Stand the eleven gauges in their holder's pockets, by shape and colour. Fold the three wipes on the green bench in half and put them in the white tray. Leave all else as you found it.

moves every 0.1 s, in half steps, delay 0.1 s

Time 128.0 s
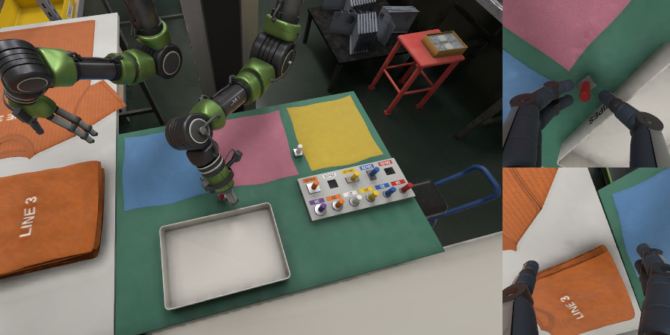C562 R374636353500600500599500487126t500425646i512574647m488574647e433624413 L480660318498600502571503430033t500525645i512476647m488476647e516614401

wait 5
L502498502
hold
hold
L504498504t500499500i500501500
Lt500495499i500504499m500504499
Lt500497500i500504500m500503500
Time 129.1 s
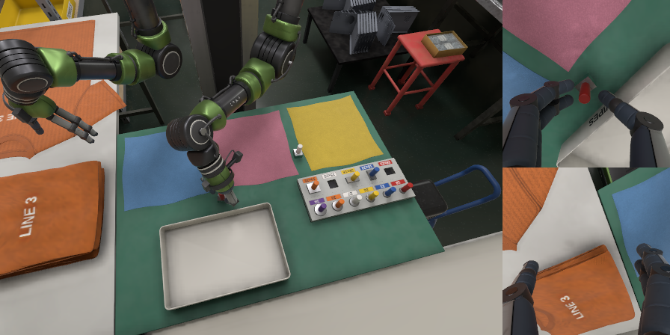C562 R374636353500600500599500487126t500425646i512574647m488574647e433624413 L480660318498600502571503429032t500525645i512476647m488476647e516614401

Lt500497499i500503499
Lt500492497i500507498m500506498
Lt500499500i500501500m500501500
Lt500496499i500504499m500504499
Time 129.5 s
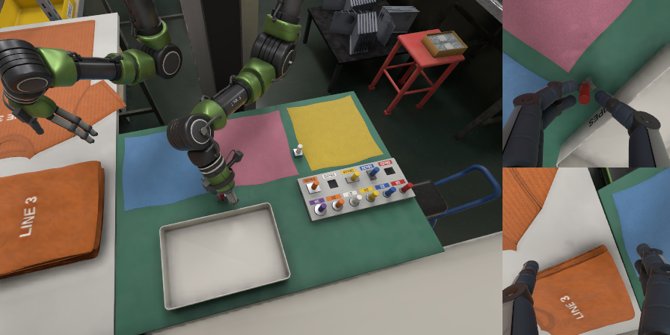C562 R374636353500600500599500487126t500425646i512574647m488574647e433624413 L480660318498600502571503430020t500518643i512482645m488481645e516614401

Lt500502502i500499501m500499501
Lt500499502i500502501m500502501
Lt500498501i500503501m500503501
Lt500496500
Lt500495500i500505500m500505500
Lt500496500i500505500m500505500
Lt500496500i500505500m500505500
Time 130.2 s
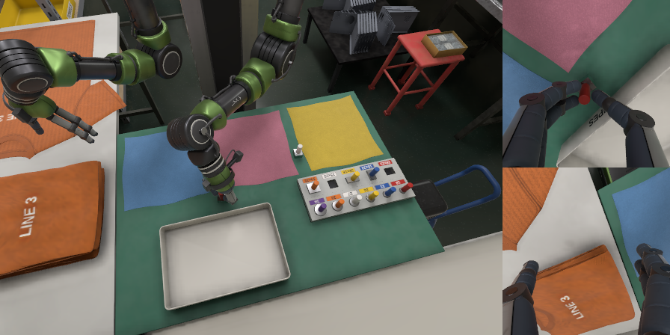C562 R374636353500600500599500487126t500425646i512574647m488574647e433624413 L480660318498600502571503429012t500514645i512486647m488485647e516614401

Lt500495500i500505500m500505500
Lt500501500i500505500m500502500
Lt500501500i500502500m500500499
Lt500494497i500504498m500505498
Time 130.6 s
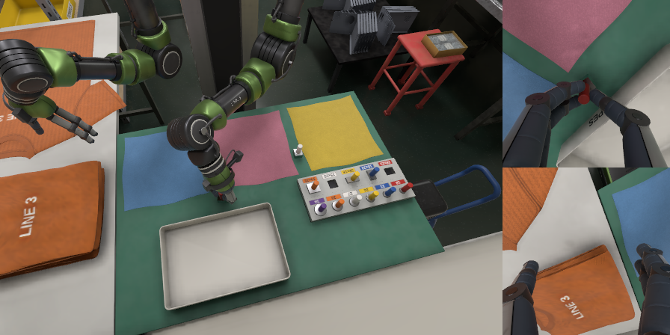C562 R374636353500600500599500487126t500425646i512574647m488574647e433624413 L480660318498600502571503429007t500513646i512491647m488488647e516614401

Lt500487495i500506497m500509497
Li500506497
Lt500490496
Li500506497m500509496
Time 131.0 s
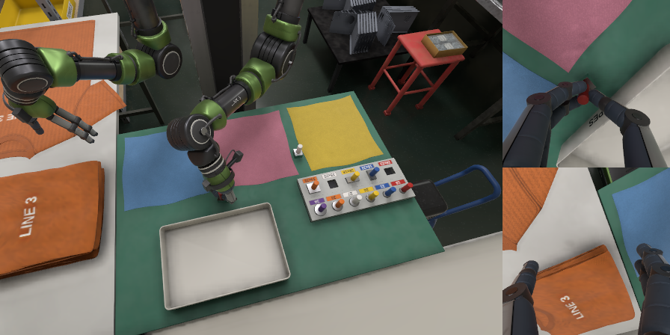C562 R374636353500600500599500487126t500425646i512574647m488574647e433624413 L480660318498600502571503429003t500510645i512492646m488489647e516614401

Lm500510496
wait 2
L502496502
L502490502
L502482502
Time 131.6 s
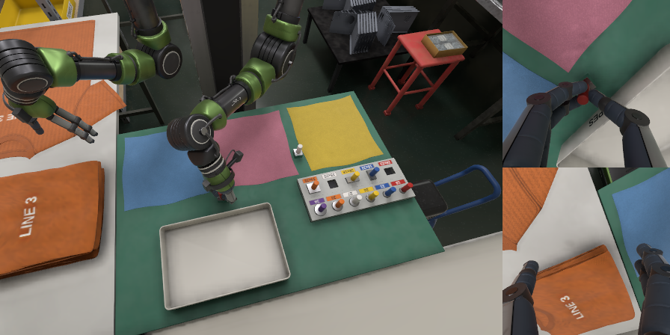C562 R374636353500600500599500487126t500425646i512574647m488574647e433624413 L480660318498600502571503430003t500510645i512493646m488489647e516614401

L502474502
L502464502
L502456502
L502446502t500490496m500511496
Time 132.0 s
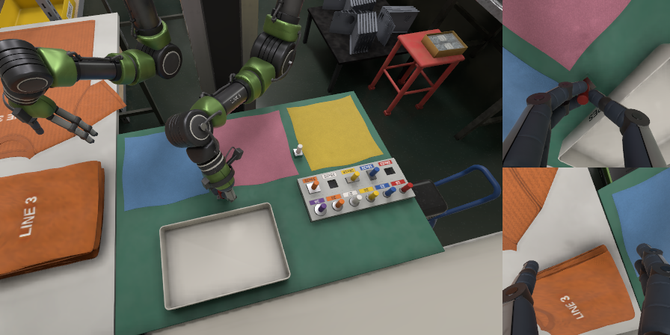C562 R374636353500600500599500487126t500425646i512574647m488574647e433624413 L480656318498600502571503429003t500510645i512493646m488489647e516614401

L506440502t500488495i500507497m500512495
L520440506t500487494i500508497m500513494
L540444507
L559460511
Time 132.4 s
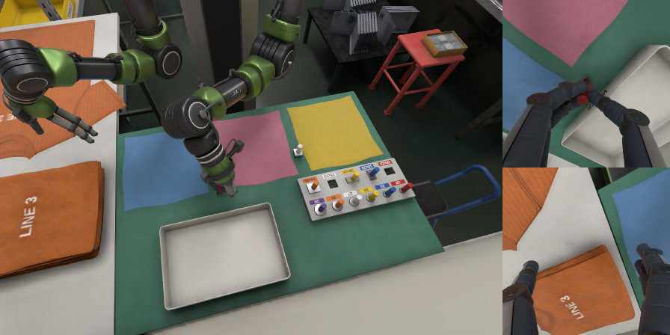C562 R374636353500600500599500487126t500425646i512574647m488574647e433624413 L482647318498600502571503429002t500510645i512493646m488489647e516614400

L577476514
L587488517
L593492517
L597494518
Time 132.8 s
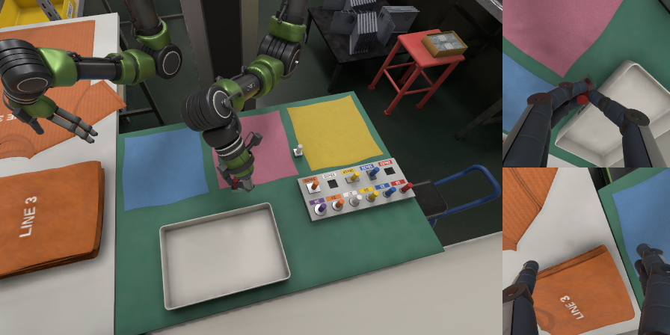C562 R374636353500600500599500487126t500425646i512574647m488574647e433624413 L495644320497600502571503429002t500510645i512493646m488489646e522617404

L599496518
L601496518500498500500
L599498518
L599498520502496500500
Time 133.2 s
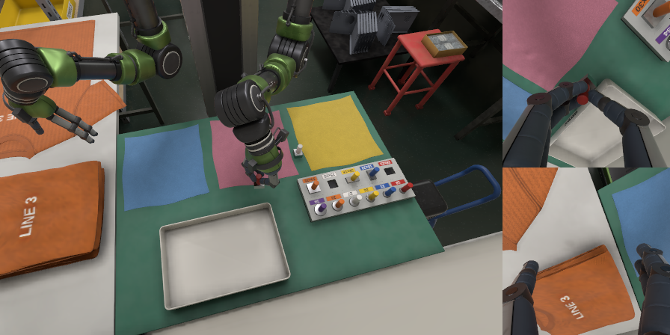C562 R374636353500600500599500487126t500425646i512574647m488574647e433624413 L508643322497600502571503430002t500510645i512493646m488489646e527619407

L599496518502494500500
L601496518500492500500
L601496518500492500500
L601496520500492500500
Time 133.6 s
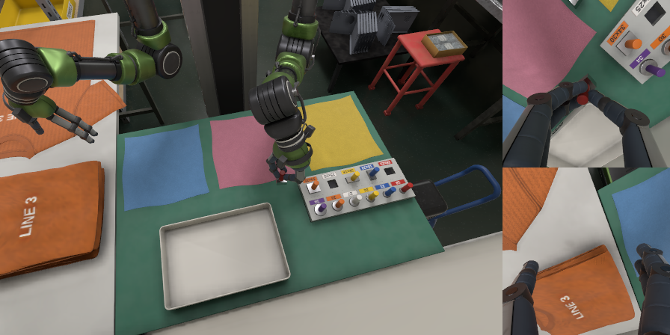C562 R374636353500600500599500487126t500425646i512574647m488574647e433624413 L526643325497600502574504432002t500510645i512493646m488489646e534621413

L599496520500494502500
L599498520500494502500
L599496518500494502500
L599496518500492500500
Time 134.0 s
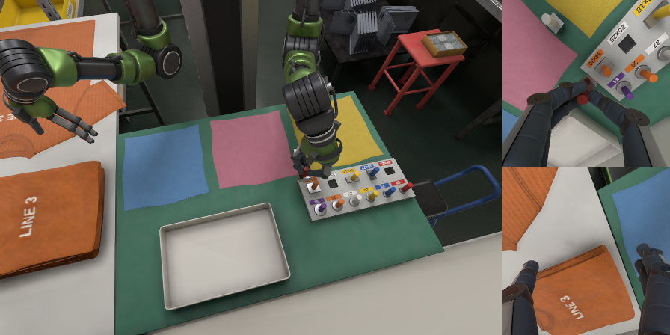C562 R374636353500600500599500487126t500425646i512574647m488574647e433624413 L541643328495600502576505435002t500510645i512493646m488489646e538622416

L599496518502492500500
L599496518500492500500
L601496518500494500500
L601496518500494500500
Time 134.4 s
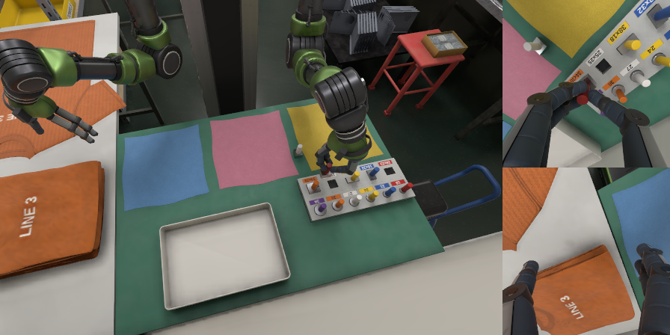C562 R374636353500600500599500487126t500425646i512574647m488574647e433624413 L555643330495600503578506438002t500510645i512493646m488489646e540622417

L599496518500494500500
L599496518500492500500
L599496518500492500500
L599496518500492500500
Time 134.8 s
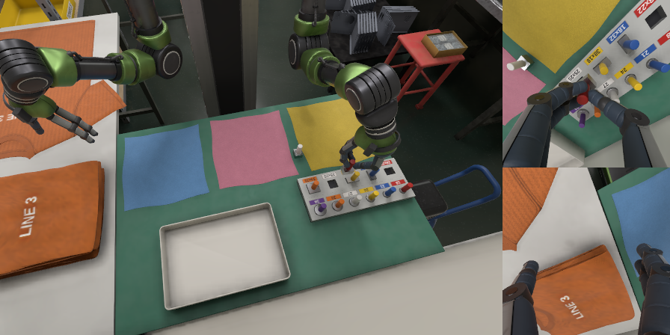C562 R375636353500600500599500487126t500425646i512574647m488574647e433624413 L572642333494600503581507441002t500510645i512493646m488489646e544622418

L599496518500494500500
L599496518500494500500
L597496518502494500500
L595498518502494502500
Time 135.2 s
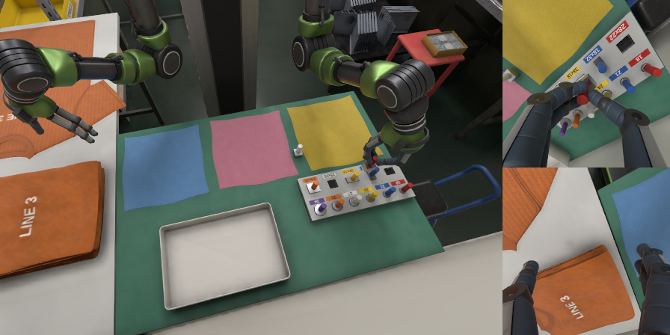C562 R375636353500600500599500487126t500425646i512574647m488574647e433624413 L586642335493600503582507444002t500510645i512493646m488489646e547622416

L593496517
L587500517
L581506516t500488495i500507497m500514494
L565520513
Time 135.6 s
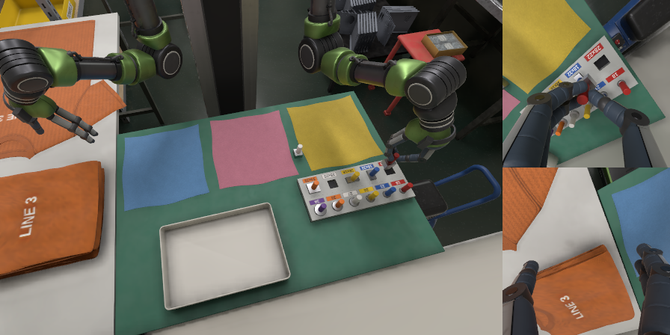C562 R375636353500600500599500487126t500425646i512574647m488574647e433624413 L602642337492600503583509446002t500510645i512493646m488489646e553621414

L549534510
L530544506
L514546505
L504542504
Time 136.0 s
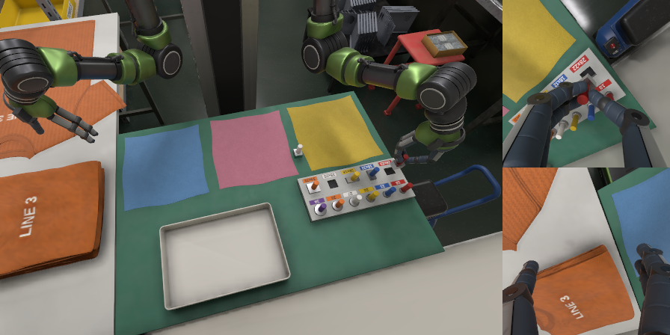C562 R375636353500600500599500487126t500425646i512574647m488574647e433624413 L608647338492600503583509446002t500510645i512493646m488489646e554620414

L500536504
L500526502498500498500
L500518502
hold
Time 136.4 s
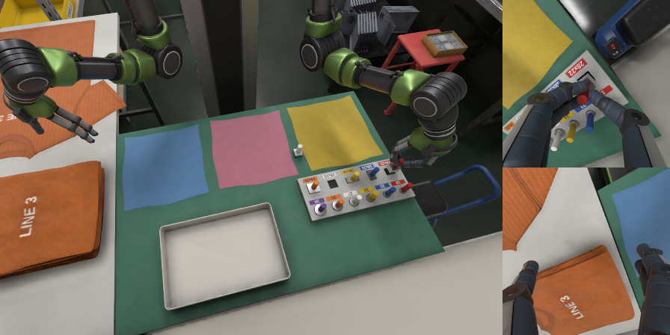C562 R375636353500600500599500487126t500425646i512574647m488574647e433624413 L608653338493600503584508446002t500510645i512493646m488489646e553621416

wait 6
L498498502
hold
hold
hold
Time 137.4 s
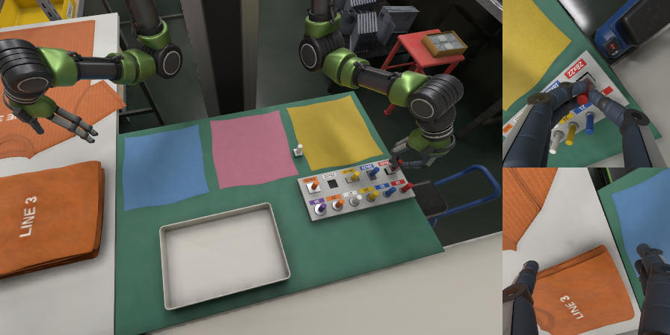C562 R375636353500600500599500487126t500425646i512574647m488574647e433624413 L608654338493600503584507446002t500510645i512493646m488489646e553621416

L498500502500500502500
L498502502
L498504502
L500504502
L500504504
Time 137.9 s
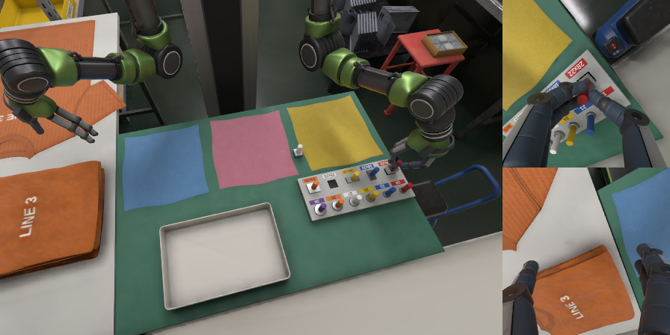C562 R375636353500600500599500487126t500425646i512574647m488574647e433624413 L608655338492600503583508446002t500510645i512493646m488489646e553621417

L500504502
L500504502
L500504502498502500500
L500504502
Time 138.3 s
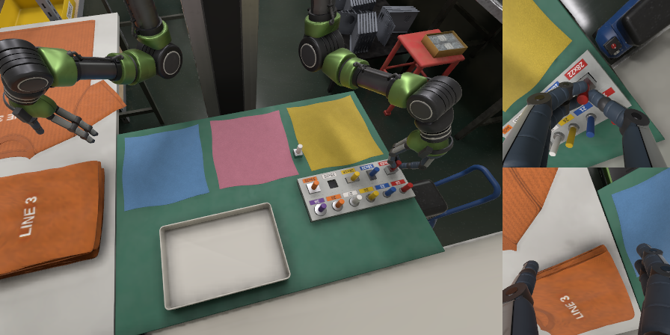C562 R375636353500600500599500487126t500425646i512574647m488574647e433624413 L608656339492600503583508445002t500510645i512493646m488489646e552621417

L500506502
L498506502
L498508502
L498508502m500515493
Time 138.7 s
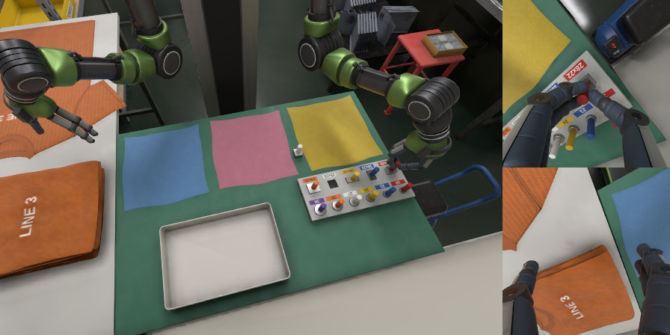C562 R375636353500600500599500487126t500425646i512574647m488574647e433624413 L608657339492600502583508445002t500510645i512493646m488489646e552622417

L500508502
L500506502
L500504502
L500504502
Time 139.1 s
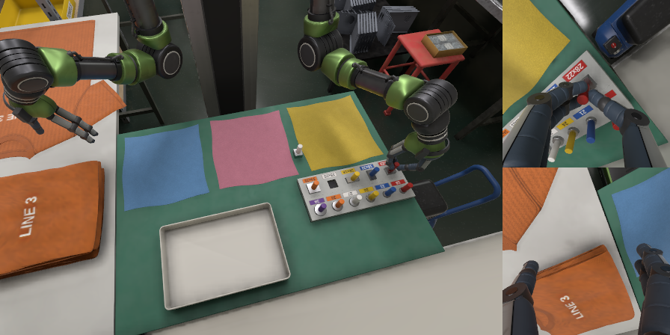C562 R375636353500600500599500487126t500425646i512574647m488574647e433624413 L608658339492600502583508445002t500510645i512493646m488489646e552622418

hold
L500502502
L500502502
hold
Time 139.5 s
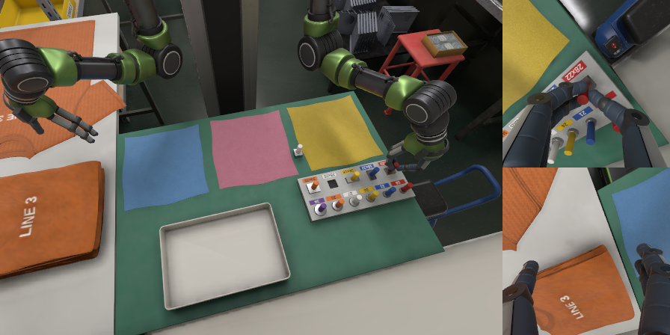C562 R375636353500600500599500487126t500425646i512574647m488574647e433624413 L608659339492600502583508445002t500510645i512493646m488489646e552622418

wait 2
L500500500t500494498i500503499m500508497
Lt500501500i500501500m500501500
Lt500501500i500498500m500499500
Lt500503500i500497500m500497500
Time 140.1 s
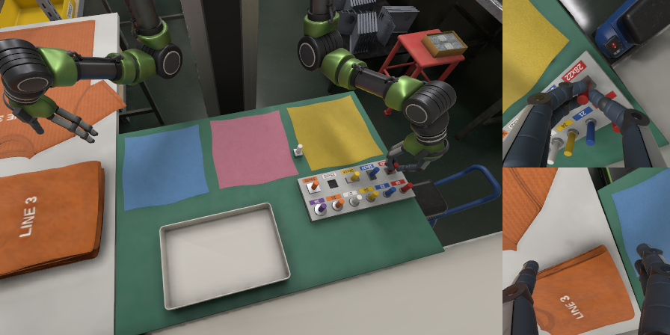C562 R375636353500600500599500487126t500425646i512574647m488574647e433624413 L608659339492600502583508445003t500511645i512493646m488489647e552622418

Lt500503500i500496500m500496500
L500500502t500508500i500489501m500492500
Lt500512500i500483500m500487499
Li500487500m500491499
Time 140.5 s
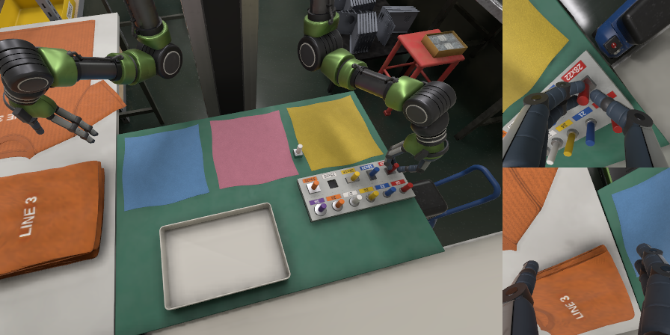C562 R375636353500600500599500487126t500425646i512574647m488574647e433624413 L608659338492600502583508445012t500515645i512488646m488484647e552622418

Li500493500m500495500
hold
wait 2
L500494502
L500488502
